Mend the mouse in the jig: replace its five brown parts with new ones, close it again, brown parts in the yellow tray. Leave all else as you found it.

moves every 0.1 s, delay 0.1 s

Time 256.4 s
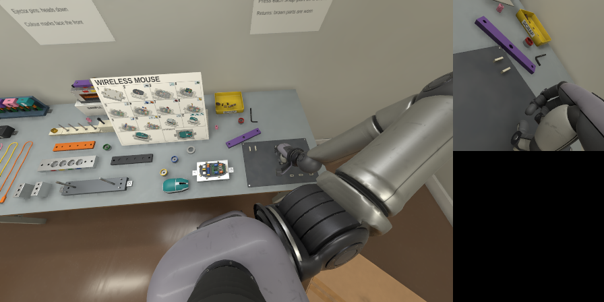C564 R555662321499600500480500598004t515527590i515552592m506536562r492534555e585548292 E480564

R515505501
hold
hold
hold
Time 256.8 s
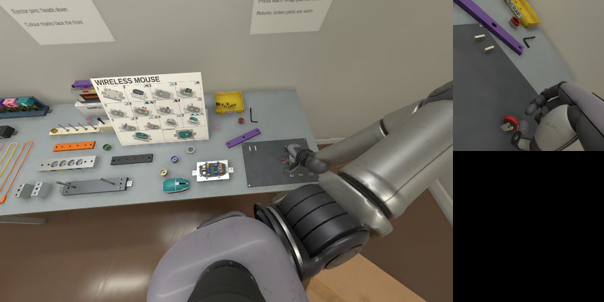C564 R563664321500600500489500599004t515527590i515552592m506536562r492534555e587549291 E480564

R499504501500501500500t500499500i500501500
R499508501500502500500
R499512501
R499513500t500499500
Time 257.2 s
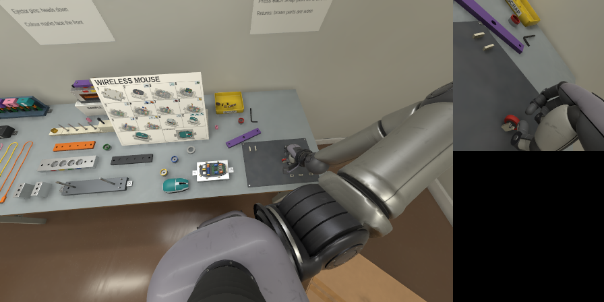C564 R563666322500600500490500600005t515527590i515553592m506536562r492534555e587550291 E480564

R499511501
R499508500
R499504500
hold
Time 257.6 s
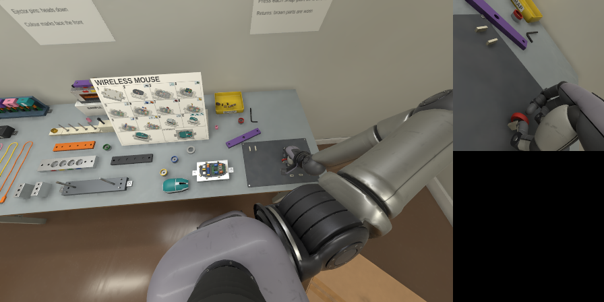C564 R563669322500600500490500600006t515526590i515553592m506536562r492534555e589555291 E480564

hold
hold
Rt500505500i501495500
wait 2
Rt500503500i500495500
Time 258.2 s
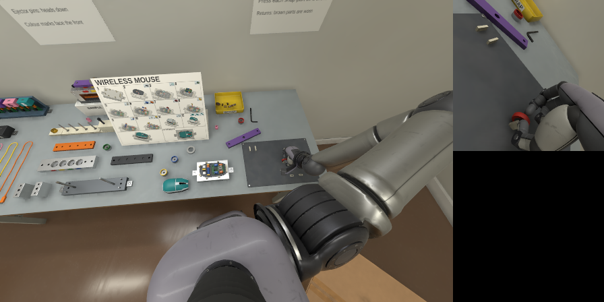C564 R563670322500600500490500600001t515529590i516550592m506536562r492534555e589556291 E480564

Ri500495500
Rt500498500i500499500
Rt500501498i500498498m500500499r500500499
Rm500500497r500500498
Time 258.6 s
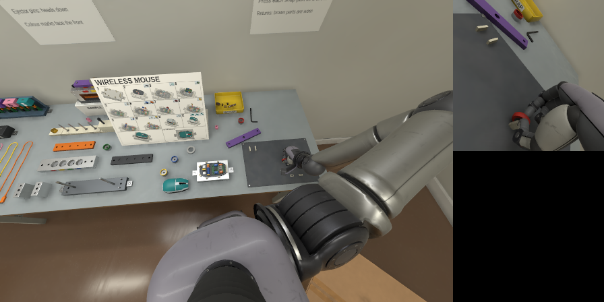C564 R563670322500600500490500600000t515530591i515546592m506536562r492534555e589555291 E480564

R499497500t501505498i501497498
R499492500m500500497r500500498
R496485499t500504499m500500497r500500498
R490478498t500503499i500497499r500500498
